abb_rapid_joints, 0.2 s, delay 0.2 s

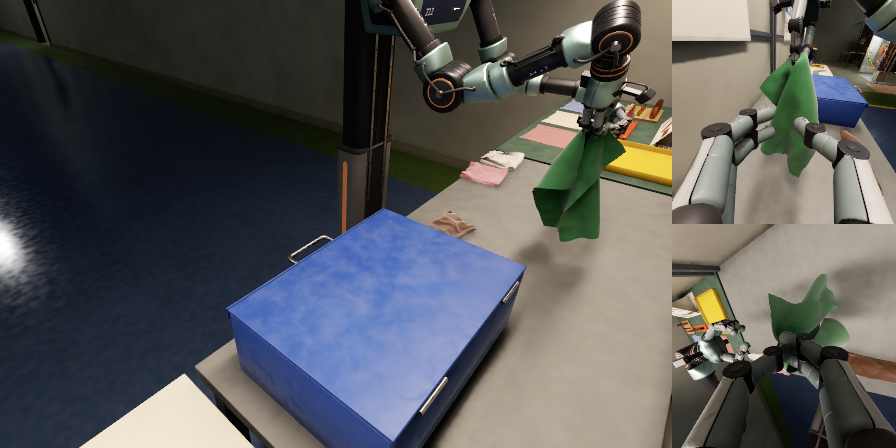R joints 33 -8 88 28 -113 118, 567 -60 1182, 4 54 -84, -18 -82 -54, 0, tips 0 3 143, 12 3 147, -12 4 146. L joints 17 11 74 90 -82 2, 555 95 1134, 19 -97 -17, -98 -20 0, 20, tips 0 19 145, 12 -18 147, -12 -18 146. Torso joints 943. Base. Camera 698 -1059 1458, -56 63 -54, 75 67 0
T_ROB_R: MoveAbsJ [33.1,-8.2,88.2,27.9,-113.5,118.5], vmax, fine, tool0;
T_ROB_R: g_MoveTo 0.0;
T_ROB_R: Set_thumb [0.0,2.6,143.0];
T_ROB_R: Set_index [11.5,3.3,146.5];
T_ROB_R: Set_middle [-11.5,4.2,146.3];
T_ROB_L: MoveAbsJ [17.0,11.0,73.8,90.3,-82.0,2.5], vmax, fine, tool0;
T_ROB_L: g_MoveTo 20.2;
T_ROB_L: Set_thumb [0.0,19.3,145.3];
T_ROB_L: Set_index [11.5,-18.2,147.1];
T_ROB_L: Set_middle [-11.5,-17.8,146.3];
Set_torso [942.7];
Set_base [0.0,0.0,0.0];

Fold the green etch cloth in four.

T_ROB_R: MoveAbsJ [32.6,-8.2,88.2,28.2,-113.5,109.0], vmax, fine, tool0;
T_ROB_R: Set_thumb [0.0,27.3,125.5];
T_ROB_R: Set_index [11.5,-20.0,132.3];
T_ROB_R: Set_middle [-11.5,-19.5,132.5];
T_ROB_L: MoveAbsJ [19.7,10.8,69.4,90.1,-84.6,0.3], vmax, fine, tool0;
T_ROB_L: g_MoveTo 20.6;
T_ROB_L: Set_thumb [0.0,19.6,145.6];
T_ROB_L: Set_index [11.5,-17.7,146.5];
T_ROB_L: Set_middle [-11.5,-18.0,146.3];
